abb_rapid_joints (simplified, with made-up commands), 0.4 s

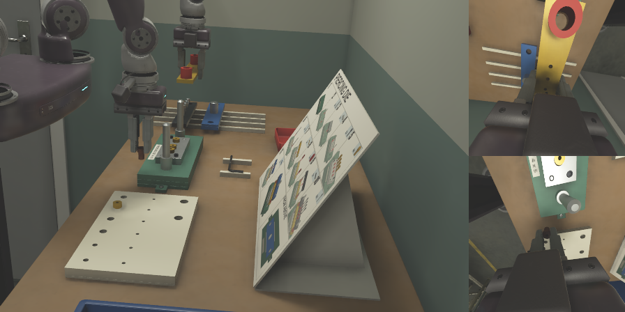R joints -22 11 32 117 2 21 -74, 329 -75 101, -1 1 -100, 100 7 -1, 16. L joints 30 14 15 117 -1 34 -115, 342 351 162, -1 0 -100, -100 -6 1, 42. Torso joints 752. Base. Camera 632 -1059 482, -10 93 -36, 99 13 5
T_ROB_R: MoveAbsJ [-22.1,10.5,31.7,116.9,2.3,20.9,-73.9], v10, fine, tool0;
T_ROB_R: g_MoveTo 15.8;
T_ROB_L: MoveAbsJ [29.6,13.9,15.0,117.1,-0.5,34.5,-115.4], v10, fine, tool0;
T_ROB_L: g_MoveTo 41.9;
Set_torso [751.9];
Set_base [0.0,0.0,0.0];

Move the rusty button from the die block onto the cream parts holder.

T_ROB_R: MoveAbsJ [-5.6,15.0,32.8,113.5,0.8,19.1,-89.0], v300, fine, tool0;
T_ROB_R: g_MoveTo 0.0;
T_ROB_L: MoveAbsJ [29.6,13.6,14.8,117.2,-0.6,34.8,-115.3], v10, fine, tool0;
T_ROB_L: g_MoveTo 31.6;
Set_base [-0.1,0.0,0.0];
